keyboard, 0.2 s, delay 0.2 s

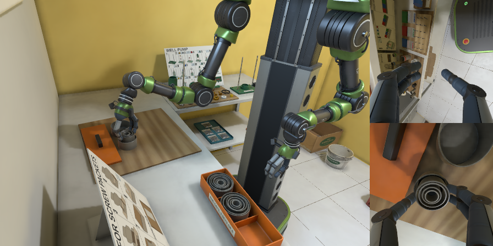R -234 577 875, 0 100 0, 48 0 88, 57, tips 0 -36 145, 12 37 146, -12 39 146. L 396 671 749, -39 89 -23, 77 45 45, 40, tips 0 29 145, 12 -28 147, -12 -28 147. Base. Camera 1450, 2 51 86, 100 -4 0

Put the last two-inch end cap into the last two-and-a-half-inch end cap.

R> f1 z5 thumb 0 -6 1 index 0 6 1 middle 0 6 0 L> x1
